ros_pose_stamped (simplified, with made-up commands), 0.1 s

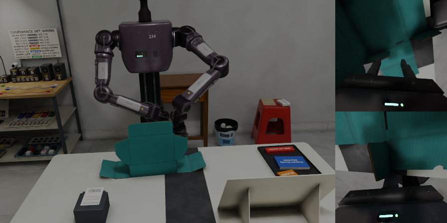R 236 103 14, -1 21 -98, 1 -98 -21, 0. L 411 134 88, -7 -1 -100, -89 45 6, 56. Base. Camera 1690 22 846, -92 4 -38, 7 100 -4
right_pose: {position: {x: 0.2357, y: 0.1028, z: 0.0138}, orientation: {x: -0.995, y: -0.005, z: 0.005, w: 0.104}}
right_gripper: {position: 0.0000}
left_pose: {position: {x: 0.4110, y: 0.1340, z: 0.0876}, orientation: {x: 0.525, y: -0.850, z: -0.014, w: 0.034}}
left_gripper: {position: 0.0558}
base: {forward: 0.0000, left: 0.0000, turn_left: 0.000}

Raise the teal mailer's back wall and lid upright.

right_pose: {position: {x: 0.2379, y: 0.1025, z: 0.0222}, orientation: {x: -0.995, y: -0.004, z: 0.002, w: 0.104}}
right_gripper: {position: 0.0005}
left_pose: {position: {x: 0.4031, y: 0.1376, z: 0.0774}, orientation: {x: 0.505, y: -0.862, z: -0.026, w: 0.044}}
left_gripper: {position: 0.0527}
base: {forward: 0.0001, left: 0.0000, turn_left: 0.000}
